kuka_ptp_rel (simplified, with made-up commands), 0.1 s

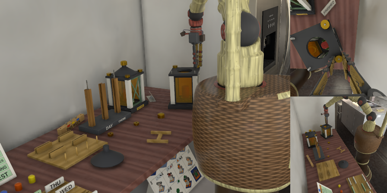R joints 48 44 22 60 0 53 125, 527 -549 224, 0 0 -100, 11 -99 0, 26. Torso joints 425. Base. Camera -476 1175 697, 60 -74 -31, -79 -61 -7

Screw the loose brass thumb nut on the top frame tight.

PTP_REL {A1 0.06, A2 0.06, A3 -0.07, A4 -0.06, A5 0.08, A6 0.19, A7 8.19}
GRIP(13.1)
